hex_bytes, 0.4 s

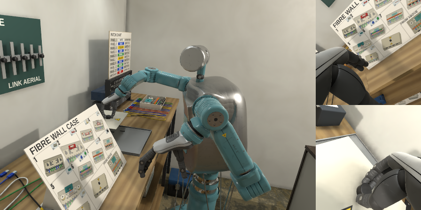R -244 465 1189, -1 100 0, -100 -1 -8, 20, tips 15 29 124, 21 64 125, 4 64 126. L 48 375 549, 0 100 0, 100 0 -3, 96, tips 15 12 123, 21 -106 124, 4 -106 125. Base. Camera 574, 2 30 95, 100 -8 0

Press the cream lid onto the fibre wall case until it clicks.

5754257FB7FA7F781DF17800800800800800800800800800800800800800800800000800800800800800800800800800800800800
